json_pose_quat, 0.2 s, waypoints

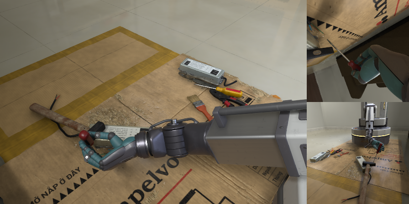R 713 271 154, 96 25 13, -14 83 -53, 15, tips 15 29 122, 23 60 122, 1 57 123, -13 54 119, -27 57 107. Camera 325 434 655, 51 -53 -68, -72 -69 0
{"arm": {"position": [0.713, 0.271, 0.154], "rotation": [0.744, -0.263, 0.603, -0.117], "gripper": 0.015, "thumb": [0.015, 0.029, 0.122], "index": [0.023, 0.060, 0.122], "middle": [0.001, 0.057, 0.123], "ring": [-0.013, 0.054, 0.119], "little": [-0.027, 0.057, 0.107]}}

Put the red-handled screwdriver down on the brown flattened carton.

{"arm": {"position": [0.713, 0.271, 0.148], "rotation": [0.746, -0.307, 0.581, -0.108], "gripper": 0.000, "thumb": [0.017, 0.072, 0.098], "index": [0.020, 0.039, 0.114], "middle": [0.005, 0.036, 0.111], "ring": [-0.012, 0.047, 0.116]}}
